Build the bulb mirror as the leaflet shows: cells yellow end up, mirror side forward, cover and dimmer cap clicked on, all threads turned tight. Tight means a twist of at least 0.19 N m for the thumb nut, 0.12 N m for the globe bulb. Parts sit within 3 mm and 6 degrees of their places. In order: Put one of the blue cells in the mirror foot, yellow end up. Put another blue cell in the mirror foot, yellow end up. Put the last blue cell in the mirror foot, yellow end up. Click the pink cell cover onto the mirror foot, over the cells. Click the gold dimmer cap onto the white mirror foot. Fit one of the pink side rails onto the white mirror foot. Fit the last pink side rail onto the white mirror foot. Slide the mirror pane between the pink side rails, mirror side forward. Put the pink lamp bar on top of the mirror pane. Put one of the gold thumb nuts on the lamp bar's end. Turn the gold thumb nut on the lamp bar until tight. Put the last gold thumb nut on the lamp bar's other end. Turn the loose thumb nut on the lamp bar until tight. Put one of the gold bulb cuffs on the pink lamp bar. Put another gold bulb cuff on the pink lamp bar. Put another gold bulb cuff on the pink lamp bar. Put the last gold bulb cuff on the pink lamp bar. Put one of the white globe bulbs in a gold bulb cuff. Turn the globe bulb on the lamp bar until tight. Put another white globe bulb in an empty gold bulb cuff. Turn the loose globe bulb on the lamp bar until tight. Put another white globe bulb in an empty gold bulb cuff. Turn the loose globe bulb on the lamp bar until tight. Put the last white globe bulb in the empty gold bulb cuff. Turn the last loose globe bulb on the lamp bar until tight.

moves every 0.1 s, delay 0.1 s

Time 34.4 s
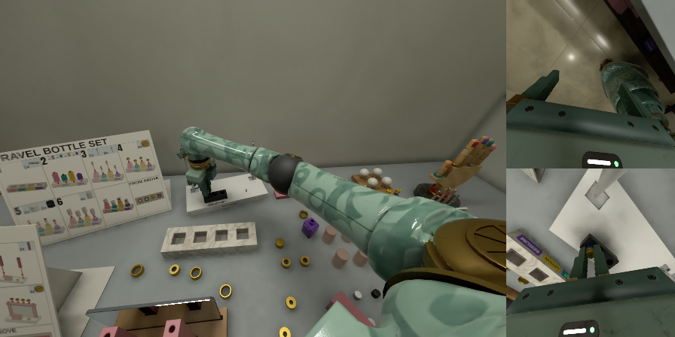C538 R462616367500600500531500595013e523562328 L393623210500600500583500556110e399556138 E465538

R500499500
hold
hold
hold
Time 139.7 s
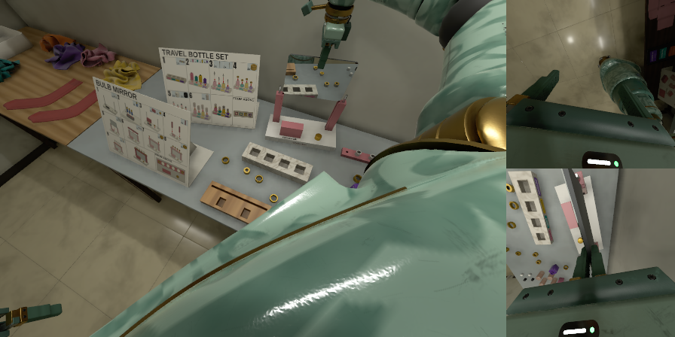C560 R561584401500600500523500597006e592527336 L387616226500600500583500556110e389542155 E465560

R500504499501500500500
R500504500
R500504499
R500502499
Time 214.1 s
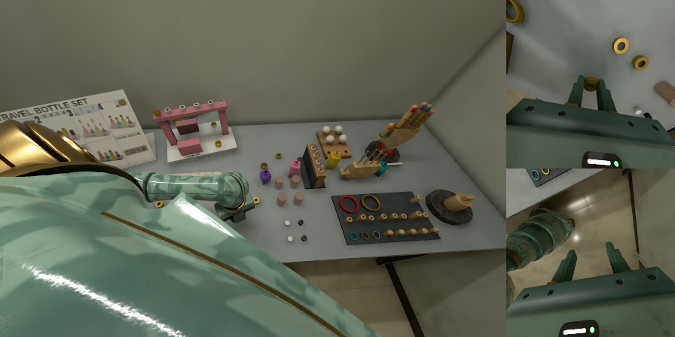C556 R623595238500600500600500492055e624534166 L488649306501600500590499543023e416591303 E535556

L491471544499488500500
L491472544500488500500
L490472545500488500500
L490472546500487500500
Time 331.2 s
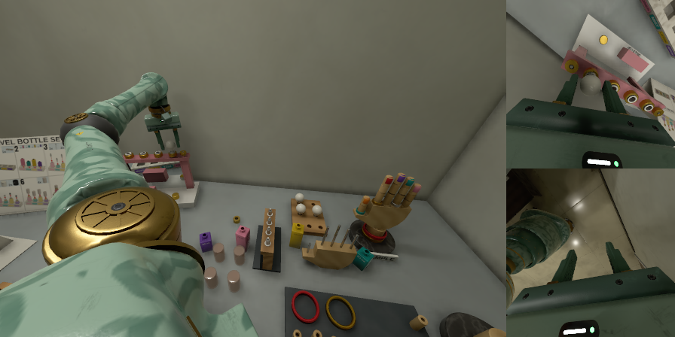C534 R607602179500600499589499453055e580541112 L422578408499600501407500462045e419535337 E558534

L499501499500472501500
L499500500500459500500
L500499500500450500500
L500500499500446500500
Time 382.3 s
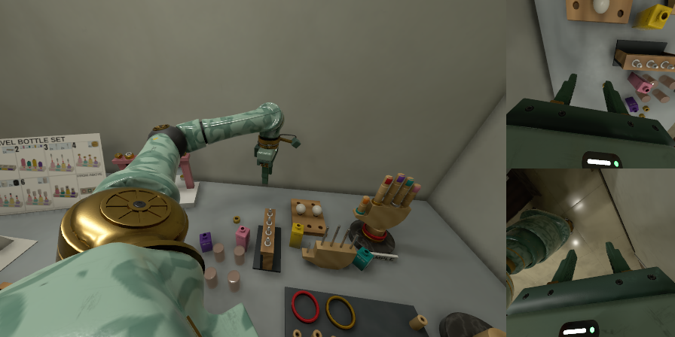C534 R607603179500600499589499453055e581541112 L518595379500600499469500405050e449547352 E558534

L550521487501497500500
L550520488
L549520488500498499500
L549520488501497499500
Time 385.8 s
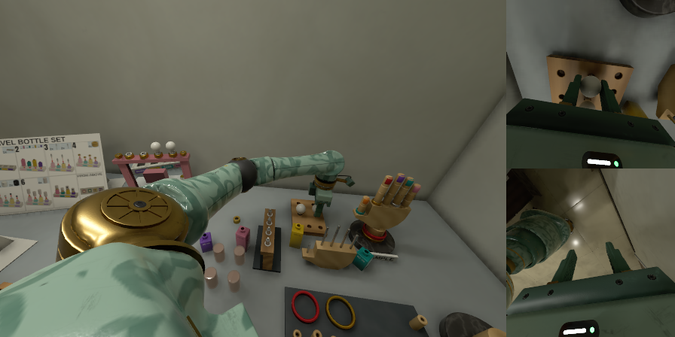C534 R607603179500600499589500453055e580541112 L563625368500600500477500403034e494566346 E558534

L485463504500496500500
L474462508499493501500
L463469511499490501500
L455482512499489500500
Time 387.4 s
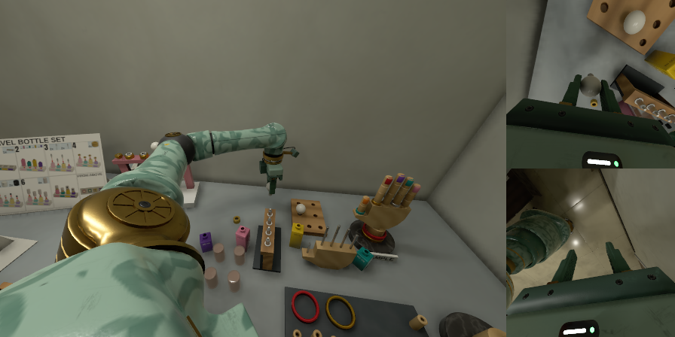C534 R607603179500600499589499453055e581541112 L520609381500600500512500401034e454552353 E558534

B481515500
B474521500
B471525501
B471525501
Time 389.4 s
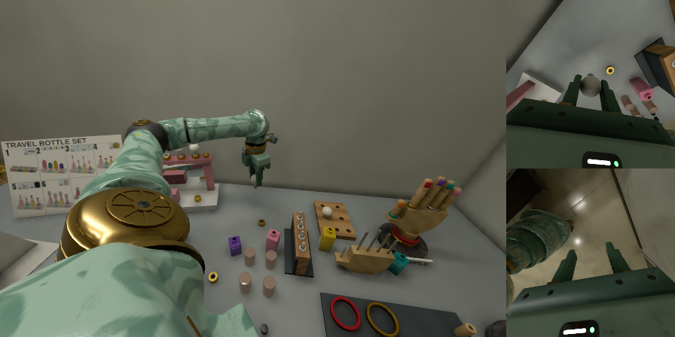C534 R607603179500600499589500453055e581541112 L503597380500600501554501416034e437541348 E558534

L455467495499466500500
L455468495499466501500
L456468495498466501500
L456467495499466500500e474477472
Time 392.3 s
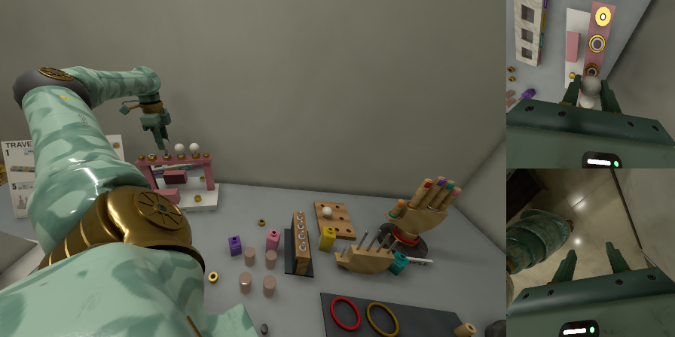C534 R607603179500600499589499453055e581541112 L419574403500600499498501600034e418514331 E558534

L498505501
L499505500
L500505500
L500505500
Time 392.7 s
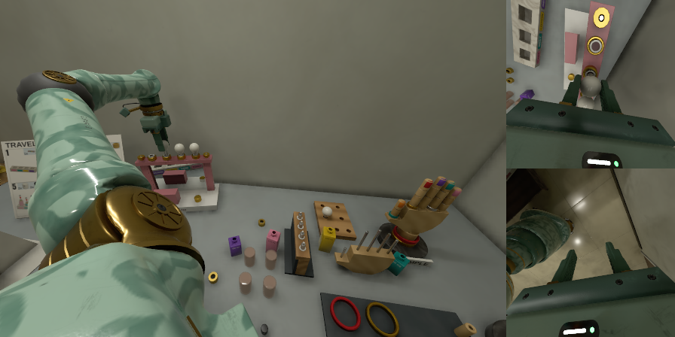C534 R607603179500600499589499453055e581541112 L418576403500600499498501600034e418515331 E558534

L500506500
L500506500
L501504500
L501505501
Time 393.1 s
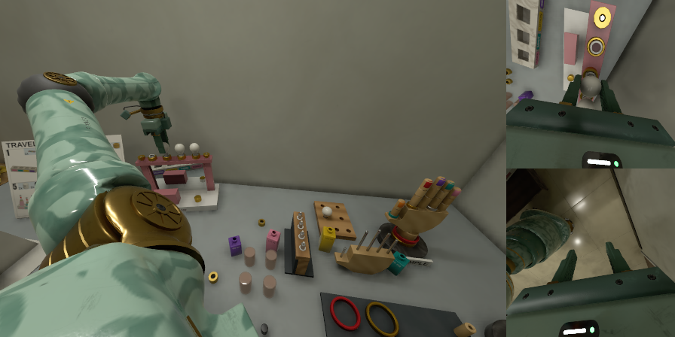C534 R607603179500600499589500453055e581541112 L418578403500600500498500600034e418516332 E558534

L500501501
hold
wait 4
L500501501500502500500
L500500501500513500500
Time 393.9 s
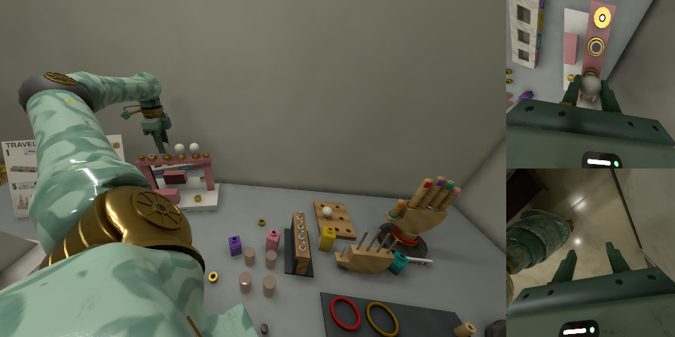C534 R607603179500600499589499453055e581541112 L418577403500600500498500600034e418516332 E558534

L500500501500526500500
L501500501500539500500
L501500501500549499500
L501500501500553499500
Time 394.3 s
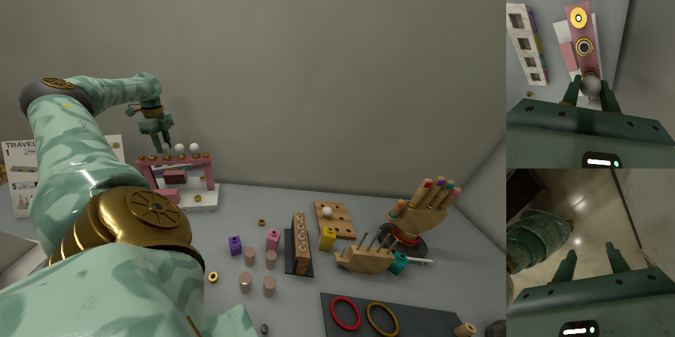C534 R607603179500600499589499453055e581541112 L418578403500600499542501591034e417518331 E558534

L500500501501554499500
L500500501501553499500
L501500501501553499500
L501500501501554499500
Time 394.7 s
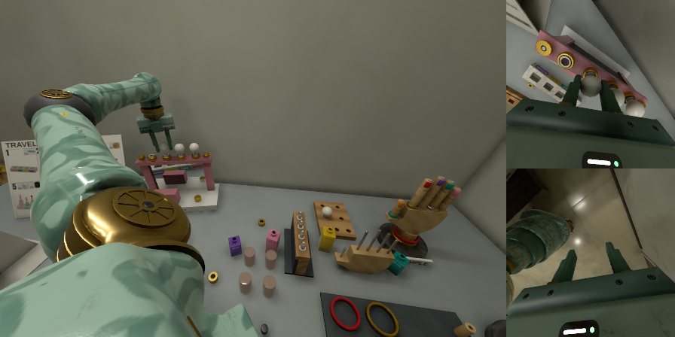C534 R607603179500600499589499453055e581541112 L418578403499600499594501533034e416523331 E558534

L501499501501554499500
L500499501500553499500
L500500501500553499500
L500500501500554499500
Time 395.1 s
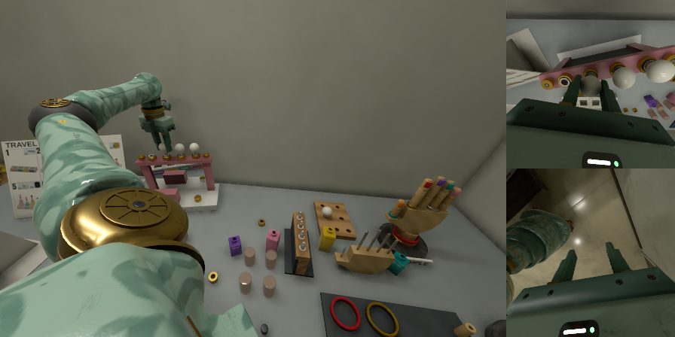C534 R607603179500600499589499453055e581541112 L418578403499600499589501455034e415527332 E558534

L500500501500554499500
L500500501500554499500
L500500501500554500500
L500499501500553500500
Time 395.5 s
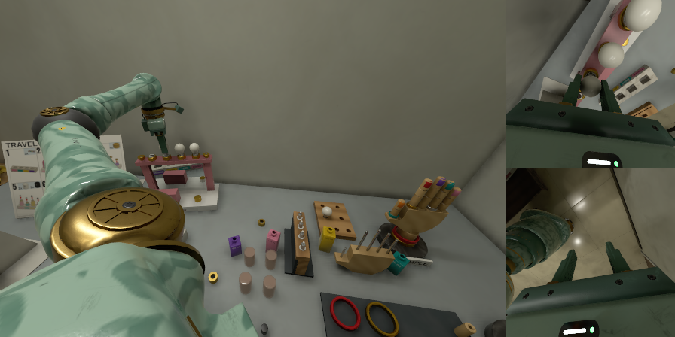C534 R607603179500600499589500453055e581541112 L418578403498600500529500404034e414530332 E558534

L500500501500553500500
L500500501501554500500
L500500501501554499500
L500500501500553499500
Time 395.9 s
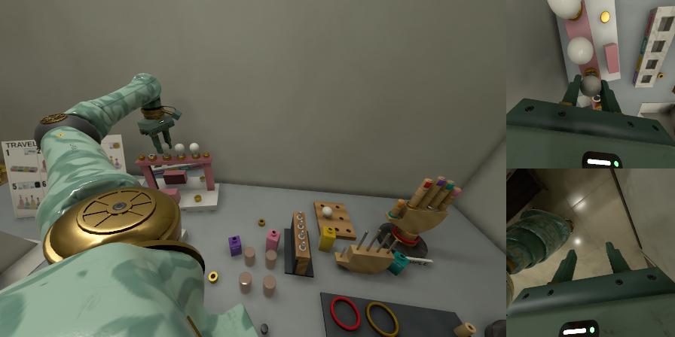C534 R607603179500600499589499453055e581541112 L418578403499600501452500412034e413533331 E558534

L500500501501553500500
L501500501501554499500
L501499501501553499500
L501500501501546499500
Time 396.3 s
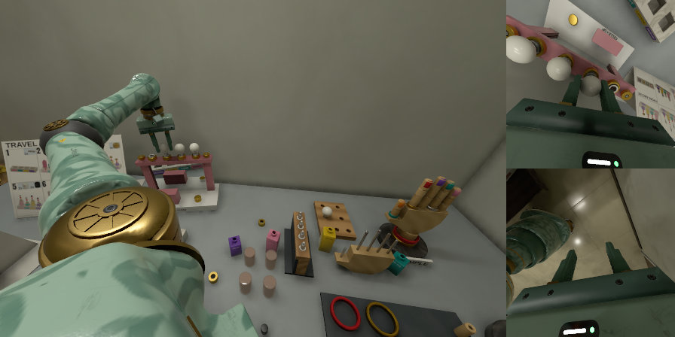C534 R607603179500600499589499453055e581541112 L418578403500600500404500473034e413536332 E558534

L501500501500538499500
L501499501500523499500
hold
hold
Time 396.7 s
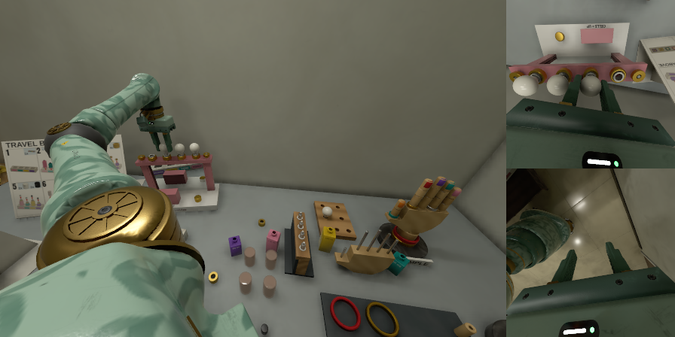C534 R607603179500600499589499453055e581541112 L418579403500600500402500518034e414538332 E558534

L500500500500500500500
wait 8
L500500501500499500512
L501500501500497499500
L501500501500485499500
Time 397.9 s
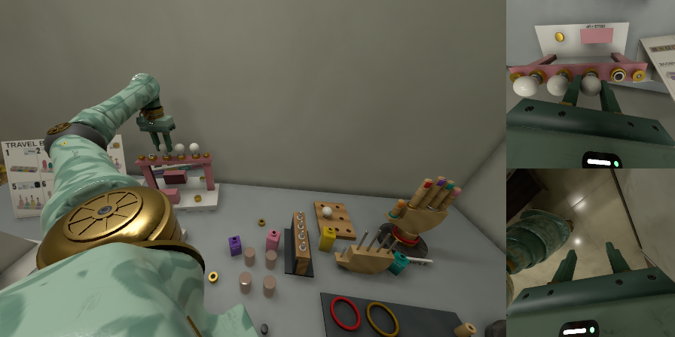C534 R607603179500600499589499453055e581541112 L418579403500600500402500518045e414538332 E558534

L500499500500471500500
L499499499500457500500
L500500500499447500500
L500500500499444500500e500493499
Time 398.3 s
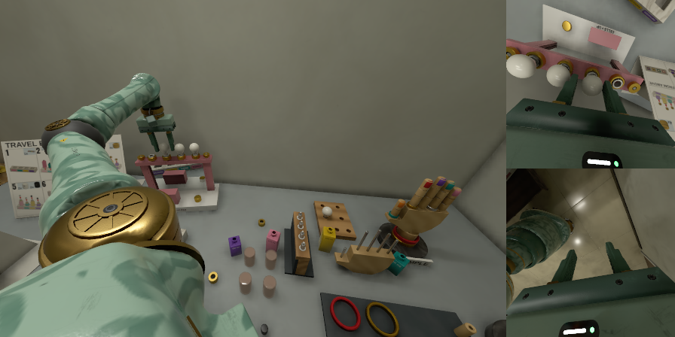C534 R607603179500600499589499453055e581541112 L418578403501600500403501477046e413535332 E558534

L501500500499442500500
L500500500500442499500
L500500500500442500500
L500500500499443500500
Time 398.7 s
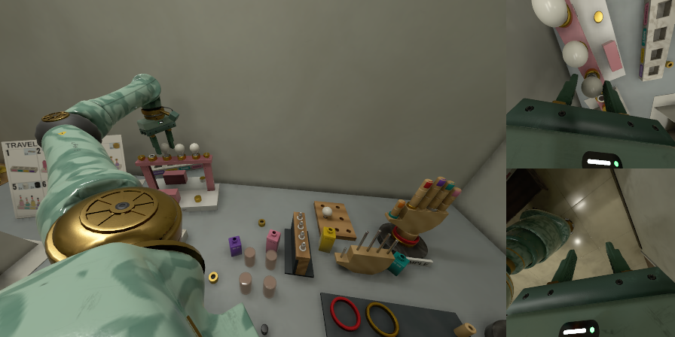C534 R607603179500600499589499453055e581541112 L419579403501600500454501411046e413532331 E558534

L500500500499443499500e502491501
L499500500499442499500
L499499500499442500500
L499499500499443500500
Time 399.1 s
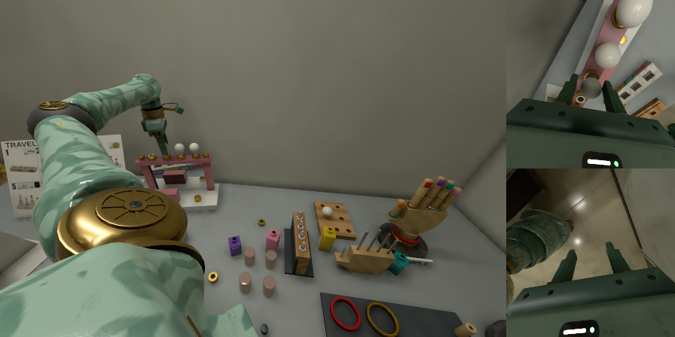C534 R607603179500600499589499454055e581541112 L419579403501600500539500408046e414527331 E558534

L499500500499443500500e503490500
L499500499499442500500
L500500499499443499500
L500500499499442500500
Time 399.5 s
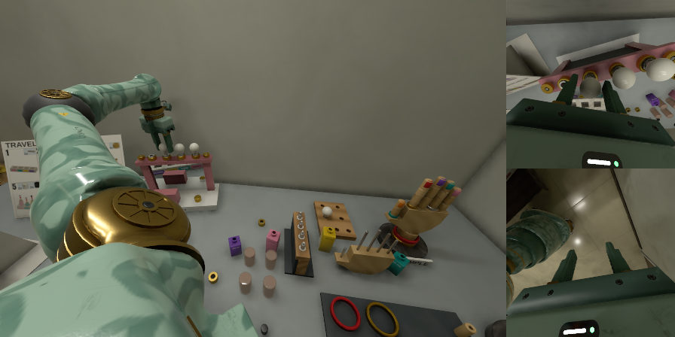C534 R607603179500600499589499453055e581541112 L418579403501600500595500470046e416522331 E558534

L499500500499442500500
L499499500500443500500
L500499500500442500500e501495498
L500500499499442500500e500500499
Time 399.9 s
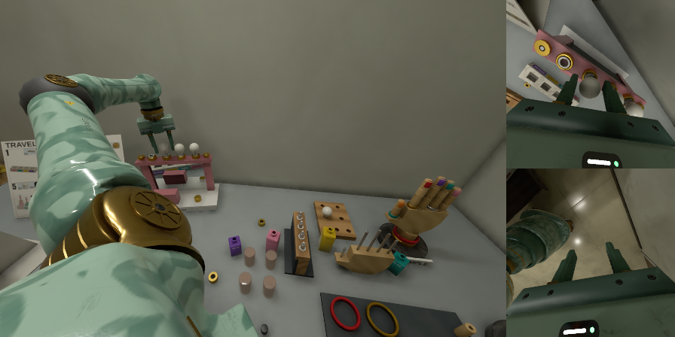C534 R607603179500600499589499453055e581541112 L418579403501600500584499554046e418516331 E558534

L500500499499444499500e501498501
L500499500500453500500e500499500
L500499500500464500500
L500500500500480500500
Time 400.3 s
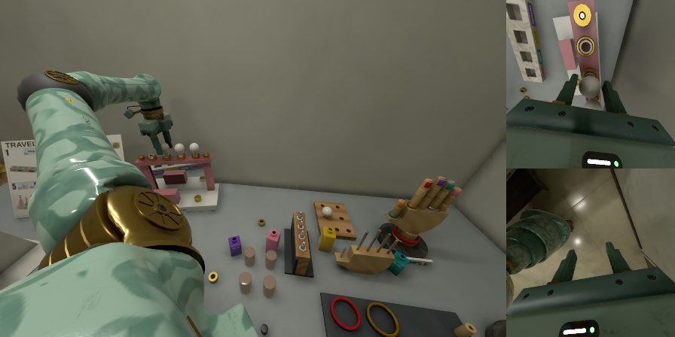C534 R607603179500600499589499453055e581541112 L418578403501600500519500598046e418515331 E558534

L499500500500493500500
hold
hold
L500499499500500500460
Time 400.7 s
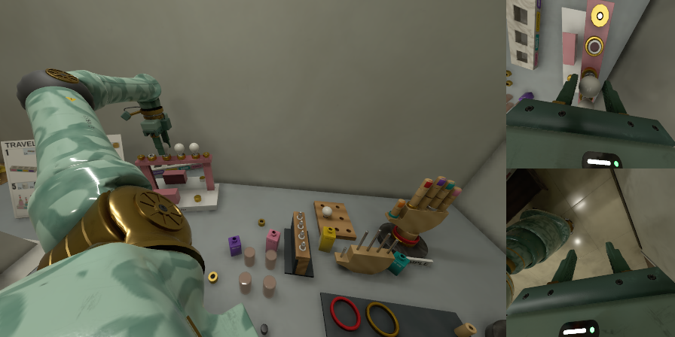C534 R607603179500600499589499453055e581541112 L418578403501600500501500600046e419515331 E558534

L500499499500501500460
L500500500500503500465
L500499501500514500500
L500499501500528500500
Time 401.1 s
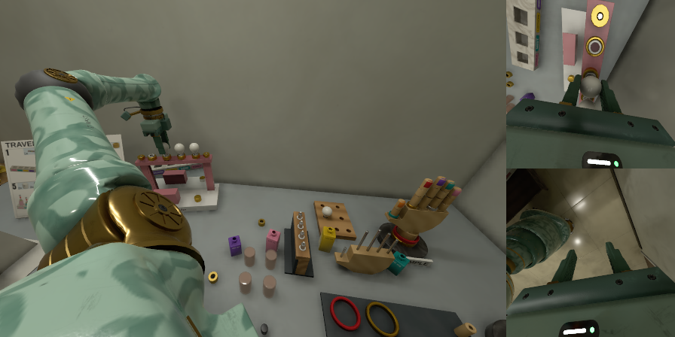C534 R607603179500600499589499453055e581541112 L418578403501600500503500600034e418514331 E558534

L500499500500541500500
L500499500501549500500
L500499500501552500500
L500499500501552500500
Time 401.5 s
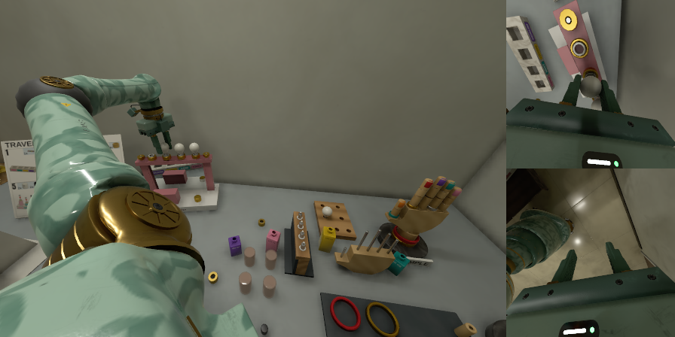C534 R607603179500600499589499453055e581541112 L418578403501600500555500583034e417518331 E558534

L501499500501552499500
L501498500501553499500
L501498500501552499500
L500498500501552499500
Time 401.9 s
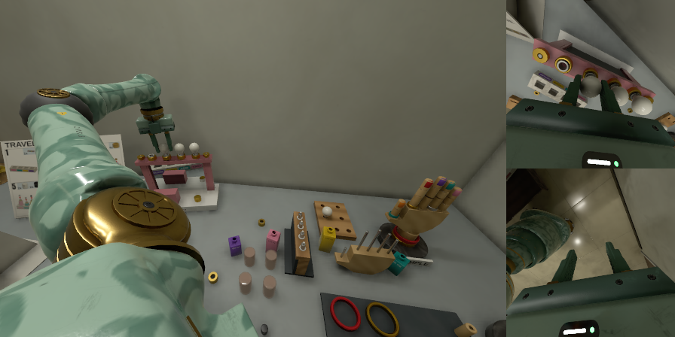C534 R607602179500600499589499453055e581541112 L418579403500600499598500519034e415523331 E558534

L500498500501552499500
L500498500501552500500
L500498500501553500500
L500497500501553500500
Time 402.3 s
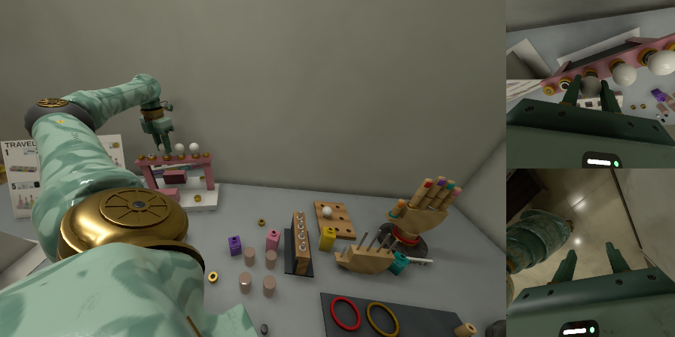C534 R607603179500600499589499453055e581541112 L418579403500600500583500444034e414527331 E558534

L500497500501552500500
L500497500502552500500
L500497500502552500500
L500497499502553500500
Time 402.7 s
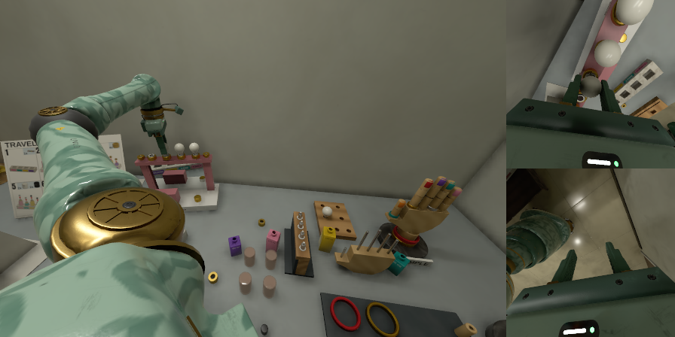C534 R607602179500600499589499453055e581541112 L418579402500600500518500402034e413530331 E558534

L500497499502552500500
L500497500501552500500
L501496500501552500500
L501496500501552500500
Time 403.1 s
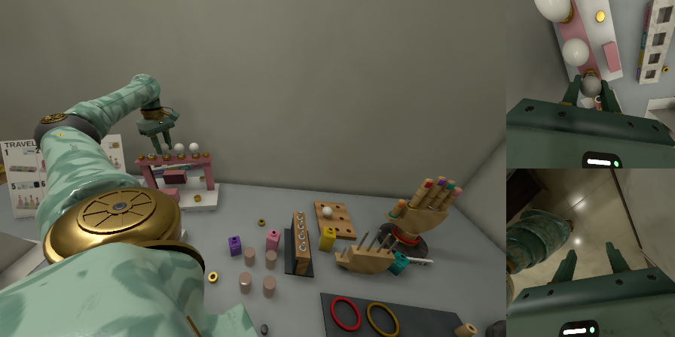C534 R607602179500600499589499453055e581541112 L418579402500600499443500418034e413533331 E558534

L501496499501553499500
L500497499501552499500
L500497499501544499500
L500497499501534500500
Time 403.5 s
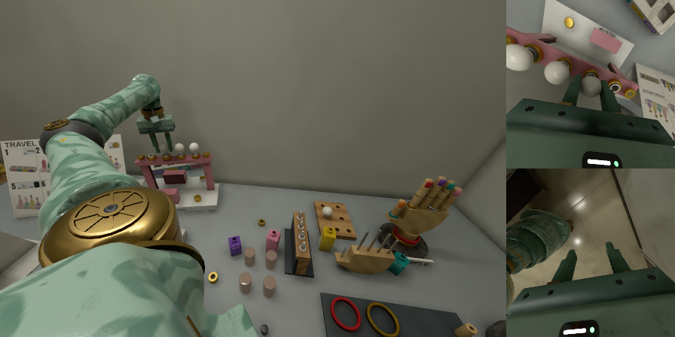C534 R607602178500600499589499453055e581541112 L418579402500600499402500482034e413536331 E558534

L501496499501519500500
L501496499500507499500
hold
hold
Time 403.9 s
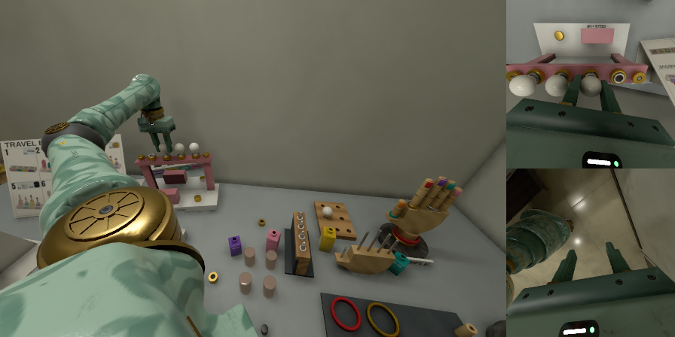C534 R607602178500600499589499453055e581541112 L418579402500600500401500515034e413537331 E558534

L500499499500500500500
hold
hold
hold
L500498499500499500512
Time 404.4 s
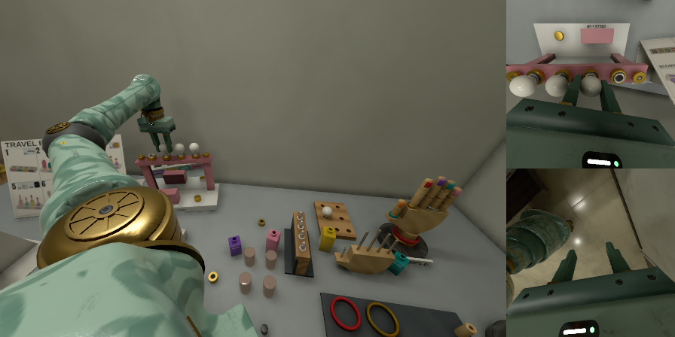C534 R607603179500600499589499453055e581541112 L418579402500600500401500515034e413537332 E558534

L501497499500496499500
L500497499500485499500
L499499499500471500500
L499500500500457500500
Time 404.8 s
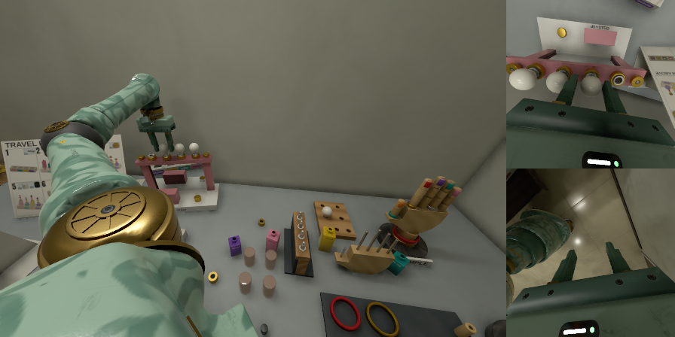C534 R607603179500600499589499453055e581541112 L418579402500600500400500499046e413537332 E558534

L500500500500448500500
L500500499499444500500e500492499
L500500499499442500500
L499500499500442500500
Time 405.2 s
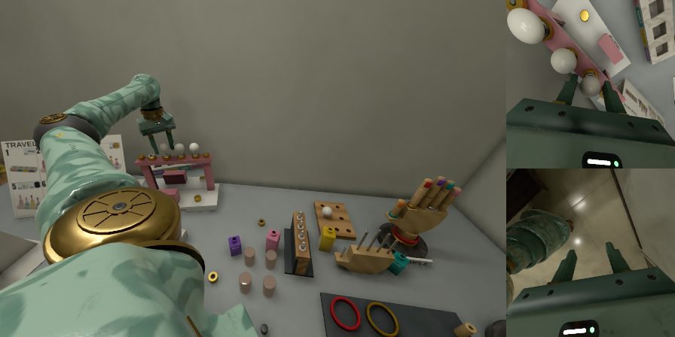C534 R607603179500600499589499453055e581541112 L418579402500600500430500429046e413533331 E558534

L499499499500443500500
L500499499500443499500
L500500500500442500500e502491501
L500500500499443500500
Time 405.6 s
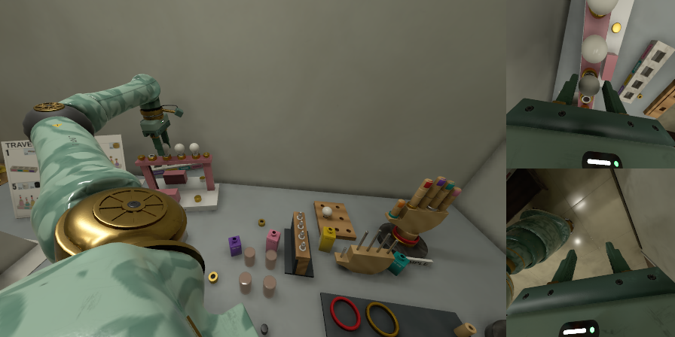C534 R607603179500600499589499453055e581541112 L418579402500600500509500400046e413528330 E558534

L500500500499443500500
L500499499500443500500
L500500499500443500500
L500500499500442499500
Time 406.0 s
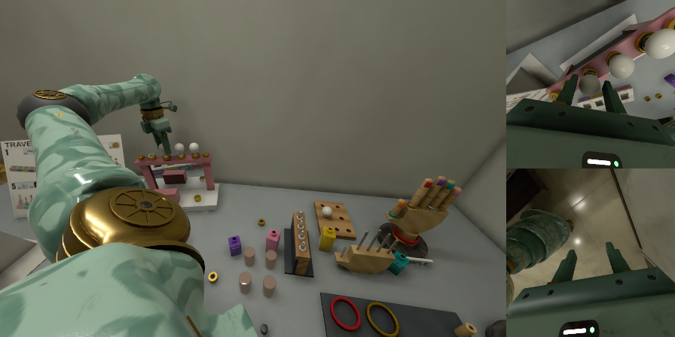C534 R607602179500600499589499453055e581541112 L418578402499600500582500443046e414523330 E558534

L499500500500442499500e503490500
L499499500499443500500
L500500500499443500500
L500500500500443500500e505490500
